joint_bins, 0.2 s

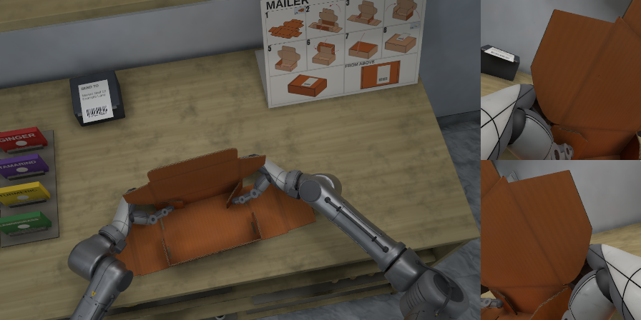R joints 27 43 -37 90 107 -28 5, 650 -138 44, -10 88 -47, 98 18 13, 43, tips 12 10 134, 25 71 135, 7 69 135, -11 68 132. L joints 16 22 -34 98 39 -25 54, 639 19 43, 10 -89 -45, -99 -4 -14, 2, tips 16 -34 133, 24 -53 135, 3 -51 135, -11 -51 129. Torso joints 755. Base. Camera 162 -68 1298, 40 -8 -91, -20 -98 0

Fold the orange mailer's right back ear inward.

128 128 128 129 127 128 129 95 128 128 128 128 126 128 128 125 128 128 125 128 128 128 128 128 128 128 128 0 128 128 128 128 128 128 128 128 128 128 128 128 128 128 128 128
